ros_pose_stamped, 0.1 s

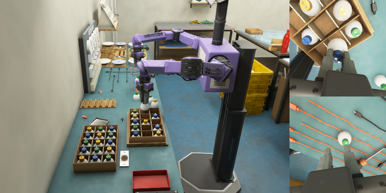R 552 -331 142, 0 0 -100, 71 -71 0, 27. L 474 207 122, 0 0 -100, 76 -65 0, 21. Base. Camera 422 1488 778, 4 -90 -44, -100 -4 1
right_pose: {position: {x: 0.5524, y: -0.3311, z: 0.1418}, orientation: {x: 0.924, y: 0.382, z: 0.000, w: 0.002}}
right_gripper: {position: 0.0267}
left_pose: {position: {x: 0.4740, y: 0.2068, z: 0.1216}, orientation: {x: 0.909, y: 0.417, z: 0.001, w: 0.000}}
left_gripper: {position: 0.0208}
base: {forward: 0.0000, left: 0.0000, turn_left: 0.000}

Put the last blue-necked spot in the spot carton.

left_pose: {position: {x: 0.4738, y: 0.2064, z: 0.1035}, orientation: {x: 0.909, y: 0.417, z: 0.001, w: 0.000}}
left_gripper: {position: 0.0167}
